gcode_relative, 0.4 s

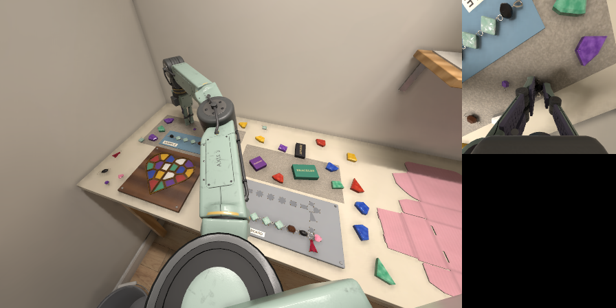R 922 66 803, 0 0 -100, 86 50 0, 14. Base. Head -11 49. Camera 233 -15 1291, 65 -13 -75, -20 -98 0

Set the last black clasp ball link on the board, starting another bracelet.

G91 G1 X-7.7 Y-3.9 Z26.1 A0.0 B0.0 C2.3 S10.8
